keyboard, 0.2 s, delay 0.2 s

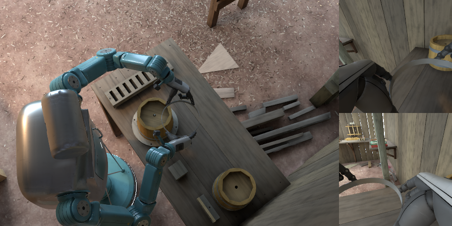R 77 1464 454, 0 74 67, 100 0 1, 75, tips 14 -15 122, 15 108 123, 6 44 75. L 76 1462 595, 1 88 -48, -100 0 -2, 72, tips 13 14 122, 15 -104 124, 6 -43 74. Base. Camera 1683, 2 94 35, 100 -2 0

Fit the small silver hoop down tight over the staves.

R> a29 f5 w11 i1 q1 x16 L> a32 f5 w11 k4 q1 x15 index 1 1 1
